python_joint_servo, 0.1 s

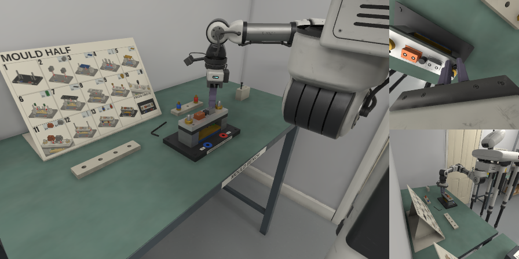R joints 86 99 -87 124 -81 87 -6, 604 -153 99, 0 1 -100, 70 -72 0, 14. Torso joints 673. Base. Camera 138 403 418, 60 -62 -51, -70 -71 4
arm.servo_j([1.500, 1.728, -1.513, 2.173, -1.407, 1.523, -0.100])
arm.gripper.move(0.014)
torso.move(0.673)
base.move(0.000, 0.000, 0.000)

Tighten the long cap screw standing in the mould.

arm.servo_j([1.502, 1.728, -1.516, 2.174, -1.408, 1.521, -0.084])
arm.gripper.move(0.000)
